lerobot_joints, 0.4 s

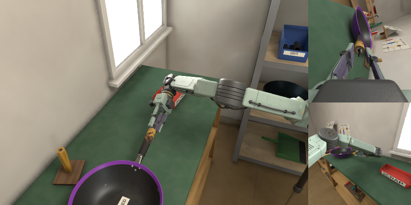R joints -26 111 123 78 115 115 -16, 827 171 127, 0 95 -30, 39 27 88, 30. Torso joints 603. Base. Camera 508 853 845, 33 -72 -62, -92 -39 -4
{"j1.pos": -25.9, "j2.pos": 111.4, "j3.pos": 122.8, "j4.pos": 77.9, "j5.pos": 114.6, "j6.pos": 114.7, "j7.pos": -15.5, "grip.pos": 25, "t1.pos": 603.2, "forward.pos": 0.0, "left.pos": 0.0, "turn_left.pos": 0.0}

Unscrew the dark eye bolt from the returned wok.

{"j1.pos": -23.7, "j2.pos": 114.1, "j3.pos": 128.1, "j4.pos": 78.0, "j5.pos": 109.8, "j6.pos": 111.6, "j7.pos": 30.5, "grip.pos": 30, "t1.pos": 603.2, "forward.pos": -0.1, "left.pos": 0.1, "turn_left.pos": 0.0}
